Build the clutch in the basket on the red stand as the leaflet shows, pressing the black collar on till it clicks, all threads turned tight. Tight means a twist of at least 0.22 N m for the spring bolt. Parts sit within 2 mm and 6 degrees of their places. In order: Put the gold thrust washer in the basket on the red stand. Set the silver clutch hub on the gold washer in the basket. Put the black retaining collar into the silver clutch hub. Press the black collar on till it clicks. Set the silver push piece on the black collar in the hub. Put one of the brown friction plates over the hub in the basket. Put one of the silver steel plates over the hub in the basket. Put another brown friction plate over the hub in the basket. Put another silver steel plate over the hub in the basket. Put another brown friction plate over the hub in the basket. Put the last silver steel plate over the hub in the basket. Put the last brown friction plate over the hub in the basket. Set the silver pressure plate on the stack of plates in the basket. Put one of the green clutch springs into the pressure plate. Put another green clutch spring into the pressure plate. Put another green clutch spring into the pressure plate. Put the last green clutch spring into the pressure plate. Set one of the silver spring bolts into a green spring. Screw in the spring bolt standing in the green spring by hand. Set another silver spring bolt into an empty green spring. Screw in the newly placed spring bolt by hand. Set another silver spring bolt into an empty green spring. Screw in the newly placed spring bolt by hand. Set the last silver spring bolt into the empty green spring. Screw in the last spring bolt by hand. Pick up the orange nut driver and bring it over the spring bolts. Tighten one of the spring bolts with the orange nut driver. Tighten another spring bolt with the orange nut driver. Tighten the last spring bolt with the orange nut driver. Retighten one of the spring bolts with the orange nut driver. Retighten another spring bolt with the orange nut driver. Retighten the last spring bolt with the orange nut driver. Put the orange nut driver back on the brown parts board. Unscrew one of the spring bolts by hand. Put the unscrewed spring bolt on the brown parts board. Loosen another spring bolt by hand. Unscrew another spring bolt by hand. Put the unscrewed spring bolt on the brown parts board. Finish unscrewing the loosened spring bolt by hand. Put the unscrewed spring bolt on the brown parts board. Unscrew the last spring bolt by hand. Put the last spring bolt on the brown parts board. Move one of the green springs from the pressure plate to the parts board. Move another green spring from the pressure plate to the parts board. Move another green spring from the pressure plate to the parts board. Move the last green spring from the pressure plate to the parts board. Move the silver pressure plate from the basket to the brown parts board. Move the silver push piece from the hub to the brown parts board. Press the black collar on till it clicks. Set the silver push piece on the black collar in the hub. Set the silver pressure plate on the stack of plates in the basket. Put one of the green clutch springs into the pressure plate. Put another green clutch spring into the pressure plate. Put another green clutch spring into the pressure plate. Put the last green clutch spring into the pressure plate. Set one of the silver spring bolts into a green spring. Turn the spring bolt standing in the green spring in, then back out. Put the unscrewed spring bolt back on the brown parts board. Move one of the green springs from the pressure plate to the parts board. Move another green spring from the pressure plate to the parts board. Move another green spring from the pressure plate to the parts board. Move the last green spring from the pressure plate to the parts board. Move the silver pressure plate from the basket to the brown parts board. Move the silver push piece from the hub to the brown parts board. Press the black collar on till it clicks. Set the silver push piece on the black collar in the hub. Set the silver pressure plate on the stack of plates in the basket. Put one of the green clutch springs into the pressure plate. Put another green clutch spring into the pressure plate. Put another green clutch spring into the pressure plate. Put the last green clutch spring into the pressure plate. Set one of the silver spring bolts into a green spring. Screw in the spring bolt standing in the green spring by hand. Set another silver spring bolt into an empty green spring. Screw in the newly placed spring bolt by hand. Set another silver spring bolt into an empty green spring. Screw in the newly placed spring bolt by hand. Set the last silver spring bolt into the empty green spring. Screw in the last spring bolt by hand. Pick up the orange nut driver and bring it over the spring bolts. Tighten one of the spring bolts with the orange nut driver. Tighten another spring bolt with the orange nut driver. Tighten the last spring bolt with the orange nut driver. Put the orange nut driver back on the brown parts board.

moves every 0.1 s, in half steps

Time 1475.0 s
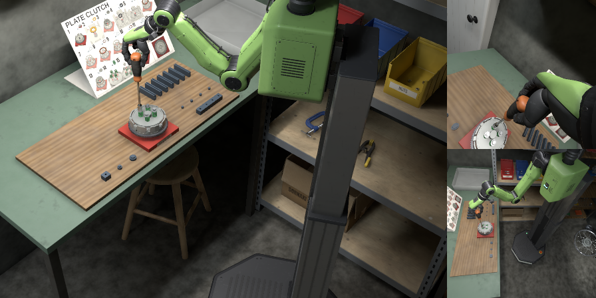C543 R444783657498600496411500545024t514525624i523565626m506563625r490543556e523781642

R502502498484526509500
R500502498485524511500
R500502498485524511500
R502502498485524511500
R502502498485524511500
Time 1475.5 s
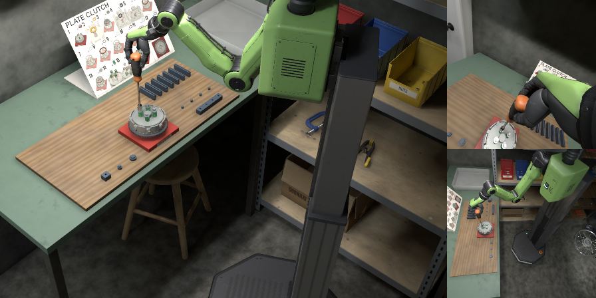C543 R445783657487598485423500563024t513525624i524565626m506563625r490543556e527783643

R502504498485524513500
R502504498485522515500
R502504496485522515500
R500504496485520515500
R500504496489516513500t507534487i497481493
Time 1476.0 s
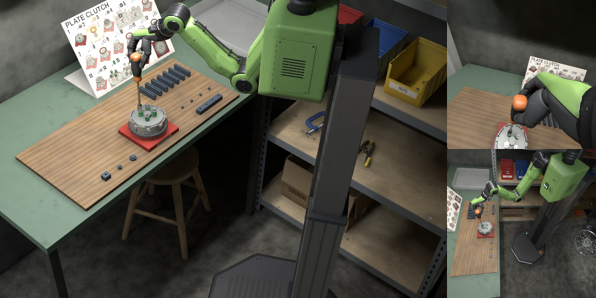C543 R445783658472593477436500577024t513525624i524565626m506564625r490543556e532785644

R500504496492510508500
hold
R498502496498502502500
hold
hold
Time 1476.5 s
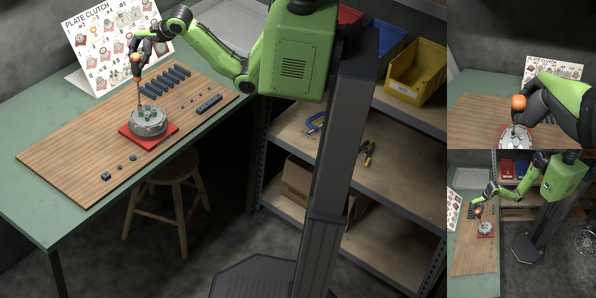C543 R445783658467591475440500580024t513525624i524565626m506564625r490543556e534785644

Rt506526491i498486495m499488496
Rt502509498i499495499m500496499
Rt500499500i500501500m500501500
Rt500498500i500502500m500502500
Rt500497500i500503500m500504500
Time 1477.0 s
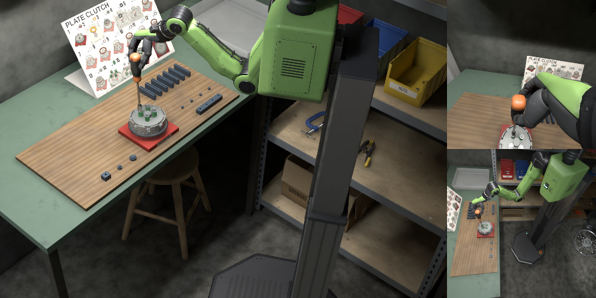C543 R445783657467591475440500580028t513523624i524567626m506565625r490543556e534785643

Rt500497500i500504500m500504500
Rt501491499i500511499m500512500r500498504
Rt501490500i500512499m500513500r500499505
Rt501493500r500499505
Ri500504500m500505500r500499505
